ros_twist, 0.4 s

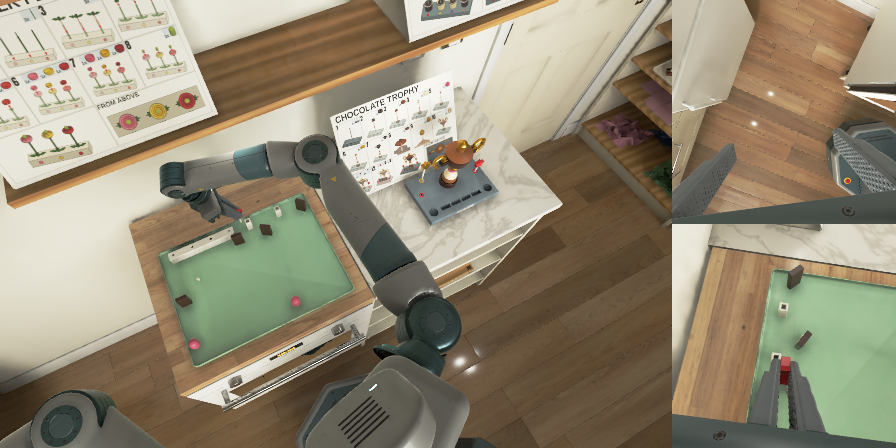R 683 -321 1011, -18 -31 -94, -85 53 -1, 11. L 560 555 1071, 0 0 -100, 0 -100 0, 128. Base. Camera 119 9 2063, 25 -38 -89, -85 -52 -2

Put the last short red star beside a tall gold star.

right_twist: {linear: {x: -0.177, y: -0.150, z: 0.013}, angular: {x: 0.00, y: 0.00, z: 0.00}}
right_gripper: {position: 0.007}
left_twist: {linear: {x: 0.000, y: -0.001, z: 0.001}, angular: {x: 0.00, y: 0.00, z: 0.00}}
left_gripper: {position: 0.128}
cmd_vel: {linear: {x: 0.000, y: 0.000}, angular: {z: 0.000}}
